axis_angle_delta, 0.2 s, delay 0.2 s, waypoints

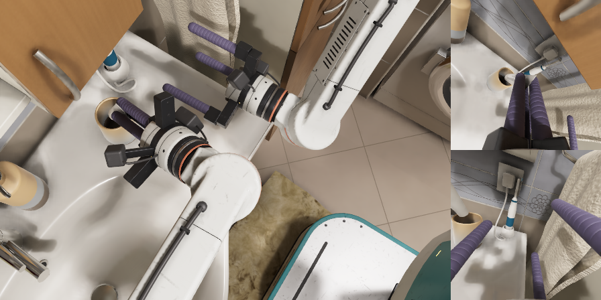R 646 -153 146, 100 3 -2, 3 -45 89, 116. L 661 2 208, 89 -14 -44, 31 -53 79, 10. Camera 385 134 912, 14 -22 -96, -84 -54 0

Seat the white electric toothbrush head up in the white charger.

right position: 0.0 0.0 0.0; rotation: 0.56 -0.62 -0.54 0.4
left position: -0.1 0.1 0.0; gripper: 0.0
